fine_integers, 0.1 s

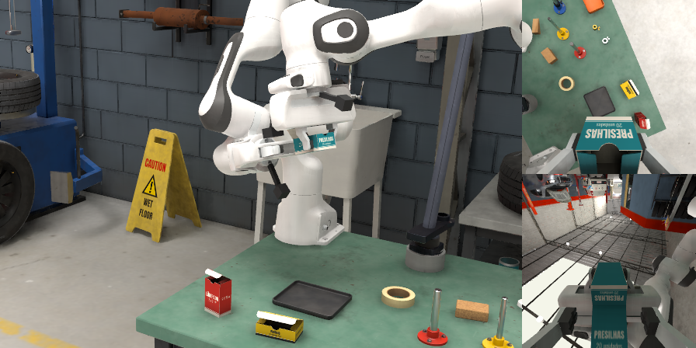R 413 -146 1163, 25 91 32, -96 26 0, 69. L 434 -65 1193, 9 31 -95, 97 -26 0, 46. Camera 1605 706 1525, -76 -59 -28, -63 78 3
41301,-14602,116336,-8025,10547,11233,6914,43448,-6530,119297,-23115,-17791,-3927,4558

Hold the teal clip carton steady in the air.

41888,-12181,117137,-8051,10547,11249,6614,43458,-6544,119319,-23116,-17805,-3918,3558
